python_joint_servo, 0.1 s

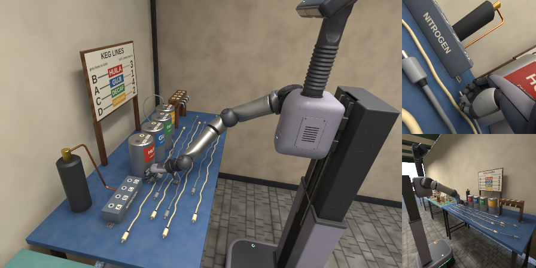R joints 62 14 73 59 -3 44 -80, 635 -14 15, 40 -7 -91, 91 13 39, 14, tips 12 28 103, 20 55 105, 5 55 105, -8 34 56. Torso joints 808. Base. Camera 284 749 726, 14 -86 -48, -98 -19 5
arm.servo_j([1.087, 0.248, 1.275, 1.028, -0.061, 0.765, -1.388])
arm.gripper.move(0.014)
arm.move_thumb(0.012, 0.028, 0.103)
arm.move_index(0.020, 0.055, 0.105)
arm.move_middle(0.005, 0.055, 0.105)
arm.move_ring(-0.008, 0.034, 0.056)
torso.move(0.808)
base.move(0.000, 0.000, 0.000)

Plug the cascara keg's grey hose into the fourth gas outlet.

arm.servo_j([1.082, 0.241, 1.272, 1.013, -0.064, 0.757, -1.382])
arm.gripper.move(0.011)
arm.move_thumb(0.013, 0.027, 0.105)
arm.move_index(0.020, 0.050, 0.105)
arm.move_middle(0.005, 0.051, 0.105)
